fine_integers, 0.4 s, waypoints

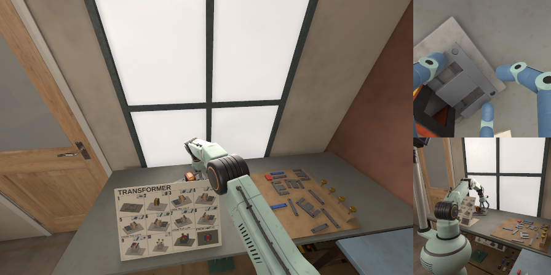R 677 139 63, 9 -22 -97, -67 -73 10, 72, tips 0 -56 147, 23 14 143, -37 31 147. Base. Camera 57 198 734, 84 -11 -53, -13 -99 0
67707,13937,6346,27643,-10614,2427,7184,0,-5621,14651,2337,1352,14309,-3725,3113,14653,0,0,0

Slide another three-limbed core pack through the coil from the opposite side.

67261,14543,6421,27309,-10708,2890,5803,0,-4213,14598,2308,1340,14298,-2467,1406,14325,-14,10,0
